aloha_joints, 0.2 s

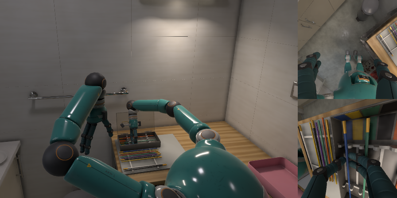R joints 118 68 -105 48 134 -96 47, 575 -370 44, -30 31 -90, 63 -65 -44, 5, tips 0 -12 146, 12 10 147, -12 10 147. L joints 146 62 -66 95 -56 115 -15, 422 123 339, 0 0 -100, 0 -100 0, 126, tips 0 75 145, 12 -74 147, -12 -74 147. Torso joints 355. Base. Camera -146 742 806, 46 -82 -33, -87 -50 2
[2.540, 1.090, -1.145, 1.652, -0.977, 2.009, -0.257, 1.00, 0.000, 0.075, 0.145, 0.012, -0.074, 0.147, -0.012, -0.074, 0.147, 2.066, 1.186, -1.833, 0.841, 2.345, -1.678, 0.815, 0.04, 0.000, -0.012, 0.146, 0.012, 0.010, 0.147, -0.012, 0.010, 0.147, 0.355, 0.000, 0.000, 0.000]

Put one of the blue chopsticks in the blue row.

[2.540, 1.090, -1.145, 1.651, -0.977, 2.009, -0.257, 1.00, 0.000, 0.075, 0.145, 0.012, -0.074, 0.147, -0.012, -0.074, 0.147, 2.067, 1.188, -1.833, 0.843, 2.344, -1.678, 0.817, 0.07, 0.000, -0.013, 0.146, 0.012, 0.012, 0.147, -0.012, 0.012, 0.147, 0.355, 0.000, 0.000, 0.000]
